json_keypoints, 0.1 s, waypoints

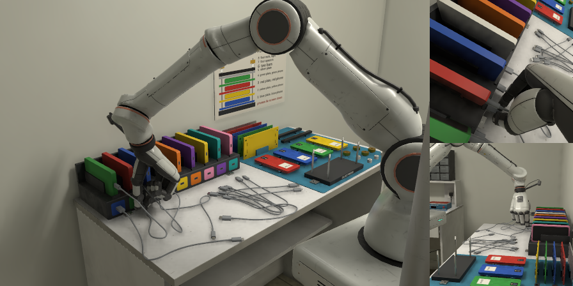R 648 308 34, 11 36 -93, 13 -93 -34, 0, tips 20 56 177, 23 80 179, 9 62 103, -14 58 91, -31 56 82. Base. Camera -316 684 572, 79 -51 -34, -55 -84 -2
{"arm": {"points": [635.1, 264.6, 144.8, 646.6, 317.0, 37.0, 649.3, 298.5, 30.1], "thumb": [19.6, 55.6, 176.6], "index": [22.6, 80.1, 178.8], "middle": [9.3, 61.9, 103.1], "ring": [-13.7, 57.6, 91.0], "little": [-30.6, 55.6, 82.2]}, "base": [0.0, 0.0, 0.000]}

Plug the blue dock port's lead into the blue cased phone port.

{"arm": {"points": [643.5, 266.9, 147.3, 656.5, 318.7, 39.4, 659.3, 300.1, 32.6], "thumb": [21.4, 56.8, 176.4], "index": [23.3, 78.7, 178.3], "middle": [9.3, 61.9, 103.2], "ring": [-13.7, 57.6, 91.2], "little": [-30.2, 55.6, 82.2]}, "base": [0.8, -0.7, 0.000]}
